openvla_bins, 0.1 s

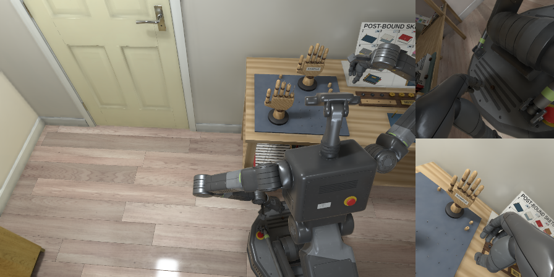R 607 -257 1212, 4 56 82, 6 -82 56, 28, tips 15 25 125, 21 68 125, 4 68 126, -13 69 122, -28 72 109. L 345 405 1600, -4 56 83, -100 -1 -4, 96, tips 15 12 123, 21 -106 124, 4 -106 125, -13 -107 122, -28 -105 102. Base. Camera 1917, -4 -56 -83

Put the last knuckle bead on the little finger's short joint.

128 128 128 128 128 128 77 128 128 128 128 128 128 128 128 128 128 128 128 128 128 128 145 132 131 127 133 132 255 128 128 128 128 128 128 128 128 128 128 128 128 128 128 128 128 128 128
